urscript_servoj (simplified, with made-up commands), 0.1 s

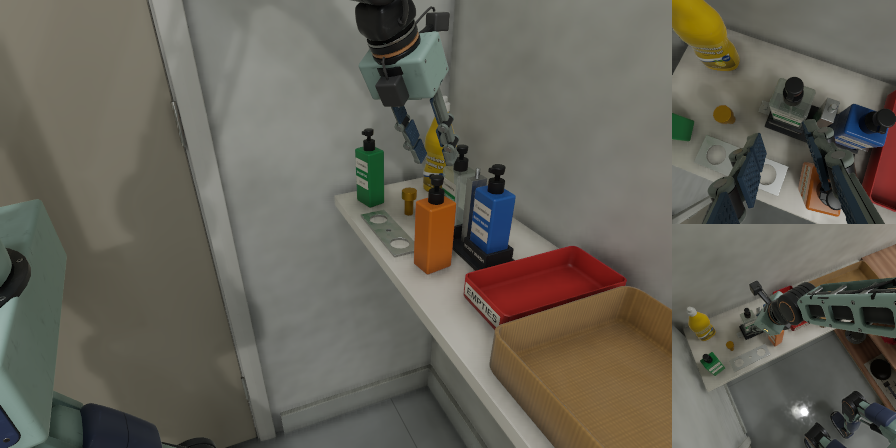R joints -21 33 -9 106 14 15 -26, 622 147 174, 45 10 -89, 44 -89 12, 42. Torso joints 352. Camera 213 -367 421, 36 79 -50, 89 -44 -6
servoj([-0.3726, 0.5726, -0.1553, 1.8425, 0.2471, 0.2612, -0.4459])
rq_move(178)
set_torso([0.352])

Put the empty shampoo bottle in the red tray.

servoj([-0.3372, 0.5777, -0.1310, 1.8463, 0.3357, 0.1622, -0.3663])
